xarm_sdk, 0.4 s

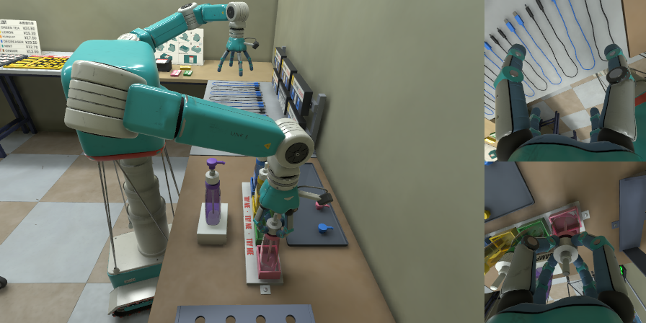R 326 -614 162, 0 0 -100, -99 -17 0, 28, tips 0 -20 123, 21 0 123, 0 22 123, -21 0 123. L 463 139 293, 0 0 -100, 0 -100 0, 126, tips 0 73 123, 73 0 123, 0 -73 123, -73 0 123. Base. Camera 118 -954 602, 28 77 -57, 95 -31 5
right.set_servo_cartesian([326.4, -613.8, 162.2, 179.9, 0.1, -80.2])
right.set_gripper_position(191)
right.move_thumb(0.0, -19.8, 123.0)
right.move_index(20.6, 0.0, 123.3)
right.move_middle(0.0, 22.0, 122.8)
right.move_ring(-21.1, 0.0, 122.9)
left.set_servo_cartesian([462.9, 138.7, 293.4, -179.9, 0.2, 0.0])
left.set_gripper_position(850)
left.move_thumb(0.0, 72.7, 123.1)
left.move_index(72.8, 0.0, 123.1)
left.move_middle(0.0, -72.8, 123.1)
left.move_ring(-72.8, 0.0, 123.1)
base.move(0.0, 0.0, 0.0)

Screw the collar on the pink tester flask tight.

right.set_servo_cartesian([327.2, -613.8, 161.8, 180.0, 0.1, -80.1])
right.set_gripper_position(258)
right.move_thumb(0.0, -25.9, 123.3)
right.move_index(26.1, 0.0, 123.6)
right.move_middle(0.0, 27.3, 123.1)
right.move_ring(-26.5, 0.0, 123.3)
left.set_servo_cartesian([462.8, 138.6, 293.4, -179.9, 0.2, 0.0])
base.move(-0.1, 0.0, 0.0)
